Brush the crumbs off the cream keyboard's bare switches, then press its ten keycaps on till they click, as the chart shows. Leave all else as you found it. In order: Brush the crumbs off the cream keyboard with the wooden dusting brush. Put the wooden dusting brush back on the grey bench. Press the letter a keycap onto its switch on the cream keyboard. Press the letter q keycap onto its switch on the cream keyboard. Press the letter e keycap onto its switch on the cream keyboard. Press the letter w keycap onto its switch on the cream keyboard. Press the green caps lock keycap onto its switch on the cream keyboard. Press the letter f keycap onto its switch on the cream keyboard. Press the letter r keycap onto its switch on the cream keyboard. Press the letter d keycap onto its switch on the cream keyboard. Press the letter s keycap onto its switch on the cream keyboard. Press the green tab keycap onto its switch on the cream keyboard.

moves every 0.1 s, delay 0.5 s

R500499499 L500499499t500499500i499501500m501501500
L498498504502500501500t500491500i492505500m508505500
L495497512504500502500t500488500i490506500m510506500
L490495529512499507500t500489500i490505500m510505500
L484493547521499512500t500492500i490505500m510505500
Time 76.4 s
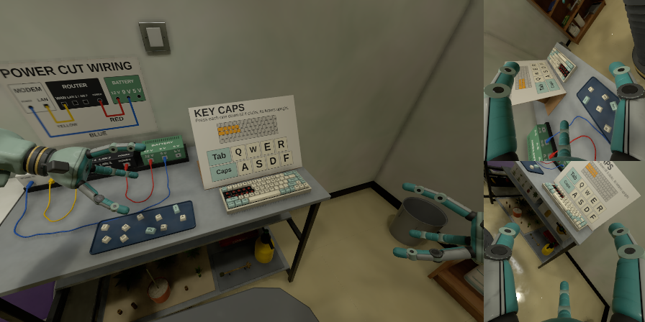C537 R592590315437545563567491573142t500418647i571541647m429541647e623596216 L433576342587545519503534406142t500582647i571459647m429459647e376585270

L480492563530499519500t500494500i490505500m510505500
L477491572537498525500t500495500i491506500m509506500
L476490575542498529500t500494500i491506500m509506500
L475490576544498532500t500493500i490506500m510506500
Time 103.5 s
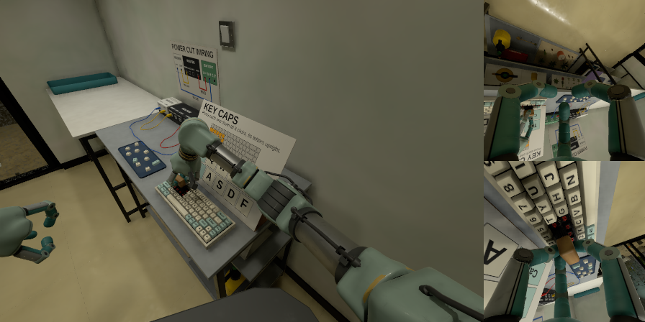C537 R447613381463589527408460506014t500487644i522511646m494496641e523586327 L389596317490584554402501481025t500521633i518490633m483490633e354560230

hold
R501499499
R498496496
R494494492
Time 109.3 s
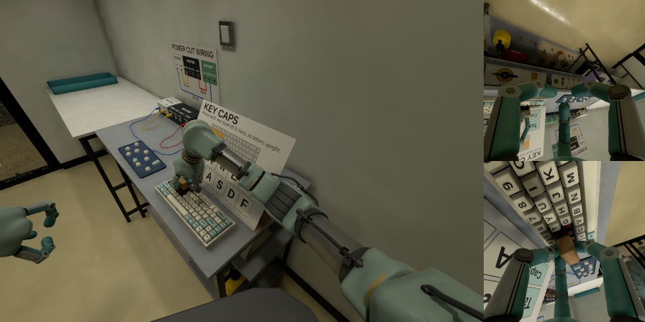C537 R451613378463589527408460506014t500487644i521512646m493496640e528587328 L389596317490584554402501481025t500521633i518490633m483490633e354560230

R474472492
R480479493
R488487495
hold
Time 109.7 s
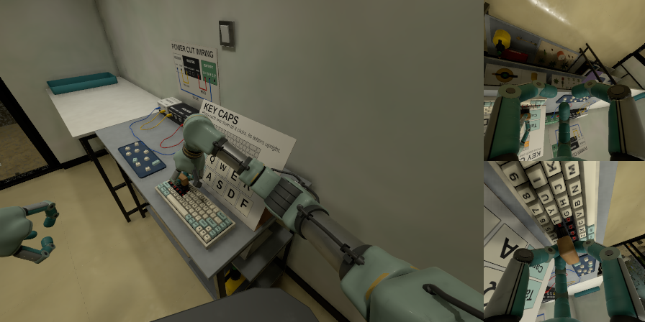C537 R450609379463589527408460506014t500487644i521512646m493496640e527584329 L389596317490584554402501481025t500521633i518490633m483490633e354560229

hold
hold
R501498499
hold
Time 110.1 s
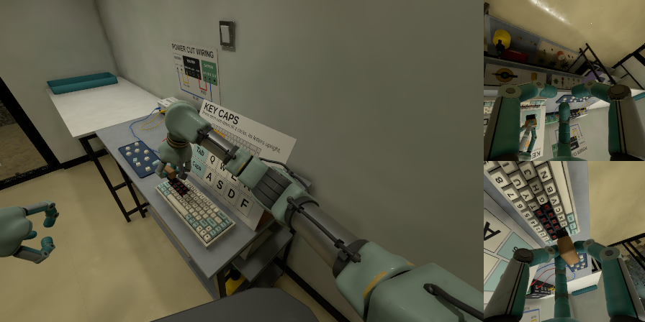C537 R442600377463589527408461506014t500487644i521512646m493496640e519576329 L389596317490584554402501481025t500521633i518490633m483490633e354560229

R502497499t501509496i470479478m525505485
R508493502t501509496
R516487505t501509496
R531476512500501500500t501509496e516492508
R545466518t501509496
R556457523500502500500t501509496
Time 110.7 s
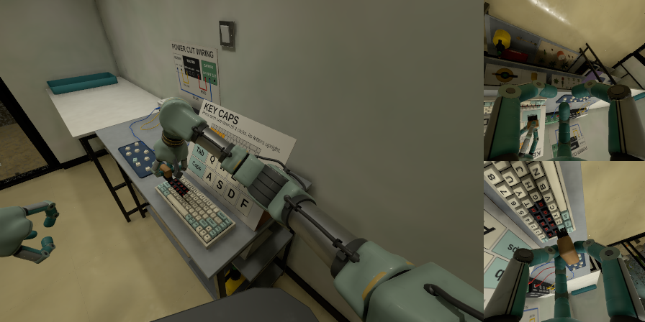C537 R440598376463589527408461506014t500487644i521512646m493496641e518575329 L389596317490584554402501481025t500521633i518490633m483490633e354560230

R562452526500502501500t501509496
R563449526500502501500t501509496
R563446527501502501500t501509496
R559442526501503500500t501509496
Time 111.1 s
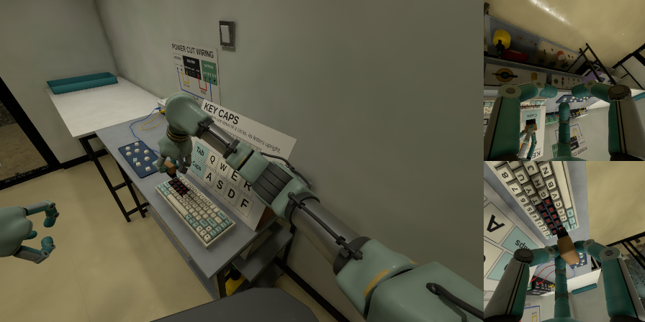C537 R447593379464589527408461506014t500487644i521512646m493496641e522573331 L389596317490584554402501481025t500521633i518490633m483490633e354560230

R556439526501503500500t501509496
R551435525500503501500t501509496
R547432524500503501500t501509496
R547432525500503501500t501509496
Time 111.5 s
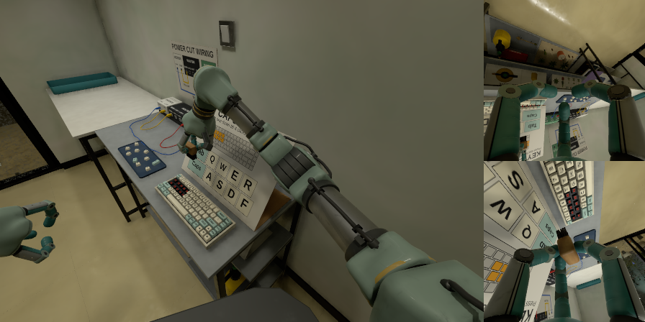C537 R465578387463589528409460508014t500487644i521512646m493496641e534565335 L389595317490584554402501481025t500521633i518490633m483490633e354560229

R549437526501503500500t501509496
R558455527501503500500t501509496
R566476528t501509496
R571505527501502501500t501509496
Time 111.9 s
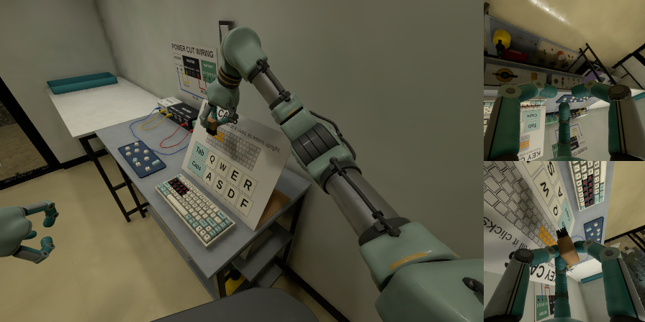C537 R482560395464588529409459511014t500487644i521512646m493496641e542550337 L389595317490584554402501481025t500521633i518490633m483490633e354560229

R569528525t501509496
R559549520t501509496
R546563516500501500500t501509496
R531573510t501509496e525560502 Le500501501
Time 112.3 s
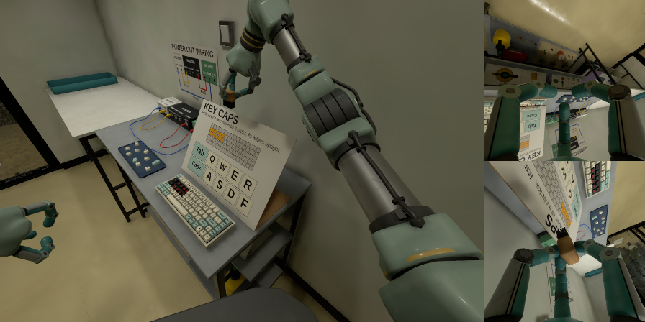C537 R498544404464588531410459513014t500487644i521512646m493496641e545534336 L389596317490584554402501481025t500521633i518490633m483490633e354560229

R519579506t501509496
R510583503t501509496
R505584502t501509496
R502584501t501509496
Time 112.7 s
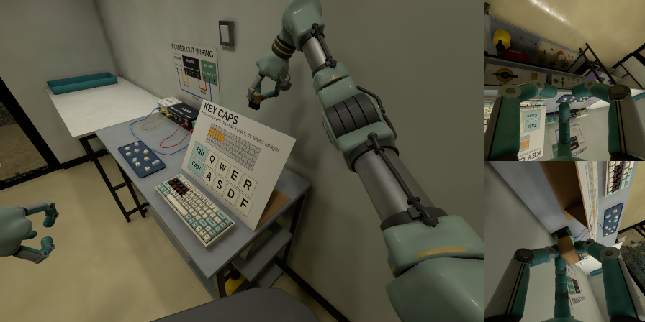C537 R516555411464588531410458514014t500487644i521512646m493496641e556543337 L388595317490584554402501481025t500521633i518490633m483490633e354560229

R501584500t501509496
R500582499t501509496
R500578499t501509495
R500563499t501509495
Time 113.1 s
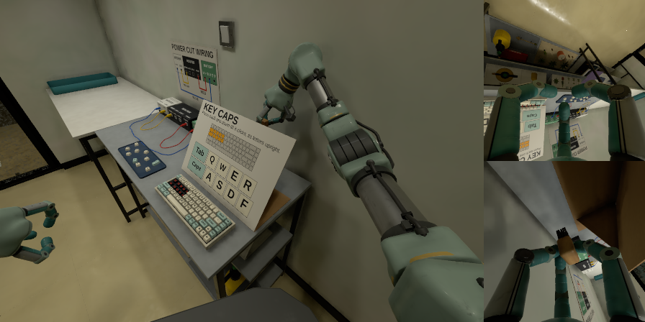C537 R521581413464588531410458514014t500487644i521512646m493496641e562563336 L388596317490584554402501481025t500521633i518490633m483490633e354560229

R501547499t501509496
R501528499t501509496
R501516498t501509496
Rt501509496
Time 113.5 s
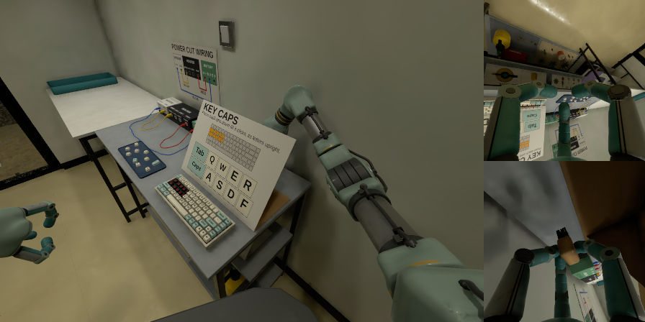C537 R521606413464588531410459515014t500487644i521512646m493496641e564578332 L388596317490584554402501481025t500521633i518490633m483490633e354560229

Rt501509496
Rt501509496
Rt501509496m525504485
Rt502509495
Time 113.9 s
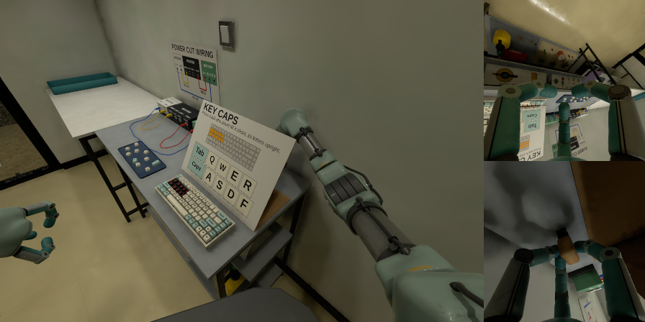C537 R521619414464588531410459514014t500487644i521512646m493496641e564585330 L388596317490584554402501481025t500521633i518490633m483490633e354560229

Rt502509495
Rt501507497i476483485m519500488
Rt500502499i491494496m506500497
Rt500499500i501500500m499501500
Rt500498500i502501500m498501500
Rt500497500i502501500m497502500
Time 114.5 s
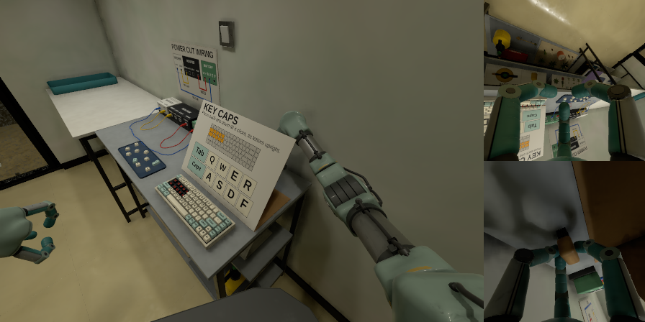C537 R521620413464588531410459514014t500487644i521512646m493496641e564585330 L388596317490584554402501481025t500521633i518490633m483490633e354560229

Rt500496500i502501500m497502500
Rt500485501i510506500m483514504
Rt500482502i512507500m480517505
Ri508504500m483515504
